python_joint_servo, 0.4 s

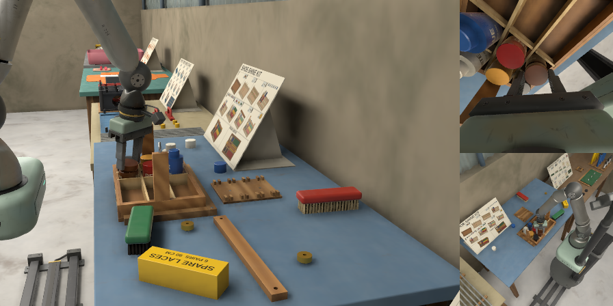R joints -14 18 3 135 15 33 50, 347 129 75, -12 12 -98, -71 -70 0, 48. Torso joints 518. Base. Camera 286 -1065 441, 26 92 -28, 96 -27 0
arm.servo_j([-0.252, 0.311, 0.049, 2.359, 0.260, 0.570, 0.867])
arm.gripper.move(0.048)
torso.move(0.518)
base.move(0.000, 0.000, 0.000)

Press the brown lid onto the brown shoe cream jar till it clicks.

arm.servo_j([-0.440, 0.278, -0.047, 2.413, 0.063, 0.451, 1.131])
arm.gripper.move(0.038)
